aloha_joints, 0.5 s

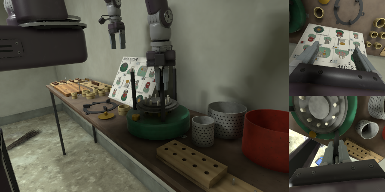R joints -5 16 57 89 0 18 144, 384 -160 200, 0 0 -100, 65 -76 0, 15. L joints 15 41 -9 105 0 43 -15, 478 296 337, 0 0 -100, 0 100 0, 94. Torso joints 878. Base. Camera -36 -625 352, 57 77 -28, 80 -60 -6
[0.254, 0.718, -0.159, 1.834, 0.008, 0.744, -0.259, 1.00, -0.086, 0.272, 0.986, 1.559, 0.007, 0.323, 2.518, 0.16, 0.878, 0.000, 0.000, 0.000]

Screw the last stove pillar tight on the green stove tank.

[0.254, 0.717, -0.159, 1.835, 0.008, 0.744, -0.259, 1.00, -0.085, 0.277, 0.981, 1.556, 0.000, 0.336, 2.547, 0.32, 0.878, 0.000, 0.000, 0.000]
